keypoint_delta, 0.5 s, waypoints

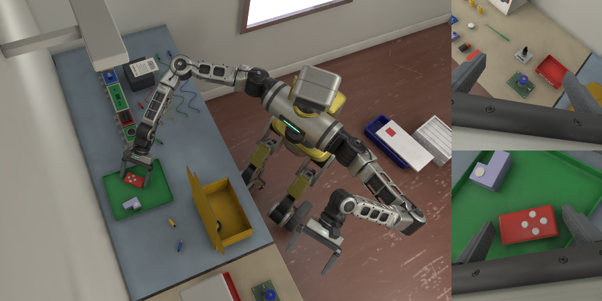R -277 1551 690, -24 74 -62, -93 0 36, 96. L 317 1232 297, -44 59 -68, -84 0 55, 110. Base. Camera 1575, 5 88 47, 100 -6 0

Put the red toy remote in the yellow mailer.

R500500500495500502506500498 L500500500 B500500500
